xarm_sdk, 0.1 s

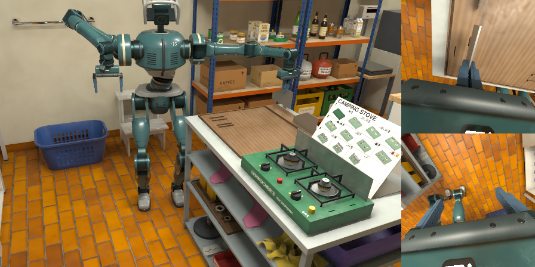R 389 -304 1036, 0 0 -100, 0 -100 0, 110. L 369 662 987, 1 0 -100, 19 -98 0, 3. Base. Camera 2121 -254 1662, -87 22 -45, 22 97 4
right.set_servo_cartesian([388.7, -303.8, 1036.2, 180.0, 0.0, 0.0])
right.set_gripper_position(850)
left.set_servo_cartesian([368.5, 662.0, 987.1, 179.9, -0.5, 10.8])
left.set_gripper_position(20)
base.move(0.0, 0.0, 0.0)

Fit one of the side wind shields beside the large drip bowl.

right.set_servo_cartesian([388.8, -304.0, 1036.1, 180.0, 0.0, 0.0])
left.set_servo_cartesian([367.5, 663.6, 1031.0, 180.1, -0.3, 15.8])
left.set_gripper_position(0)
base.move(0.0, -0.2, 0.0)
